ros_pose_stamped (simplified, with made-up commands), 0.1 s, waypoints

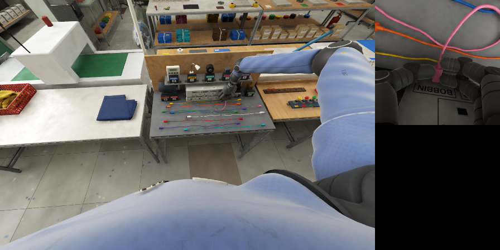R 887 -397 34, 11 2 -99, -15 99 0, 6, tips 0 -15 158, 15 13 159, -15 14 161. Base. Camera 124 -12 878, 52 -3 -85, -6 -100 0
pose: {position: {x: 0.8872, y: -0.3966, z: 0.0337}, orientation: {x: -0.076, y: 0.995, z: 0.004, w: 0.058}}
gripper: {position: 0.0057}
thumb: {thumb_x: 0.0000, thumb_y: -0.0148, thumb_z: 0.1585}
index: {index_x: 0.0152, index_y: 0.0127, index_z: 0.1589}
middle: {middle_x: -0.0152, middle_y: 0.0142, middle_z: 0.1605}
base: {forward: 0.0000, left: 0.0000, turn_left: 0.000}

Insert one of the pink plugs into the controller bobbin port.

pose: {position: {x: 0.8877, y: -0.3965, z: 0.0333}, orientation: {x: -0.082, y: 0.995, z: 0.005, w: 0.060}}
gripper: {position: 0.0000}
thumb: {thumb_x: 0.0000, thumb_y: -0.0072, thumb_z: 0.1521}
index: {index_x: 0.0152, index_y: 0.0082, index_z: 0.1554}
middle: {middle_x: -0.0152, middle_y: 0.0066, middle_z: 0.1551}
base: {forward: 0.0002, left: 0.0001, turn_left: 0.001}
